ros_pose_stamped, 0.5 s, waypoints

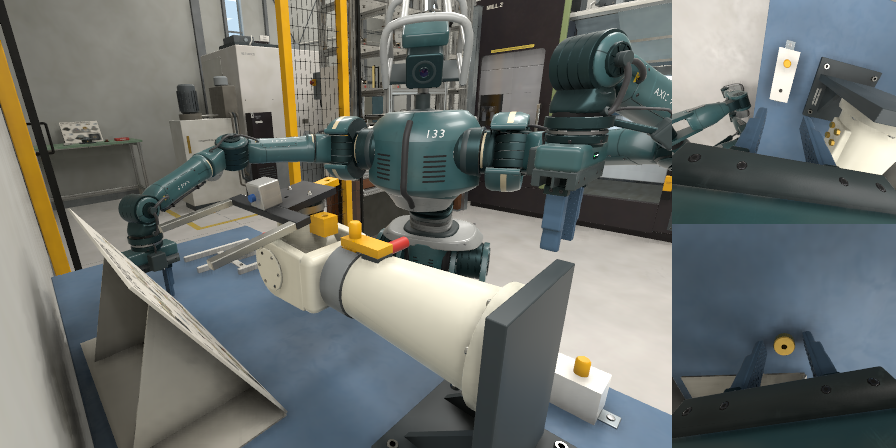R 557 -446 18, 1 0 -100, -99 12 -1, 48. L 446 317 243, 0 -1 -100, 95 -31 0, 44. Base. Camera 969 290 417, -81 -49 -32, -50 86 -4
right_pose: {position: {x: 0.5571, y: -0.4461, z: 0.0179}, orientation: {x: -0.662, y: 0.750, z: -0.005, w: 0.003}}
right_gripper: {position: 0.0479}
left_pose: {position: {x: 0.4459, y: 0.3167, z: 0.2429}, orientation: {x: 0.810, y: 0.587, z: -0.001, w: 0.003}}
left_gripper: {position: 0.0442}
base: {forward: 0.0000, left: 0.0000, turn_left: 0.000}

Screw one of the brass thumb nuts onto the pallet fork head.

right_pose: {position: {x: 0.5574, y: -0.4459, z: 0.0182}, orientation: {x: -0.663, y: 0.749, z: -0.004, w: 0.004}}
right_gripper: {position: 0.0079}
left_pose: {position: {x: 0.4457, y: 0.3165, z: 0.2431}, orientation: {x: 0.810, y: 0.587, z: -0.001, w: 0.003}}
